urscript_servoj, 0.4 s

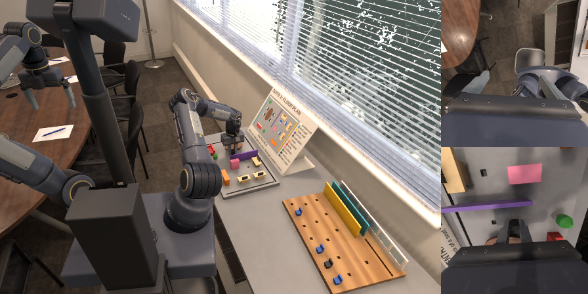R joints -15 77 -70 78 59 57 113, 537 -355 46, -1 0 -100, -24 97 0, 20. L joints -35 -13 -12 90 -22 110 17, 277 271 513, 0 0 -100, 0 -100 0, 110. Torso joints 544. Base. Camera -568 -225 958, 79 -5 -62, -8 -100 -2
servoj([-0.2678, 1.3355, -1.2206, 1.3652, 1.0342, 1.0004, 1.9778]) # right
rq_move(210) # right
servoj([-0.6046, -0.2345, -0.2011, 1.5668, -0.3924, 1.9252, 0.2969]) # left
rq_move(0) # left
set_torso([0.544])
set_base([0.000, 0.000, 0.0000])

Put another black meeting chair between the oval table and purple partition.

servoj([-0.2590, 1.3484, -1.2095, 1.3609, 1.0419, 0.9856, 1.9762]) # right
rq_move(254) # right
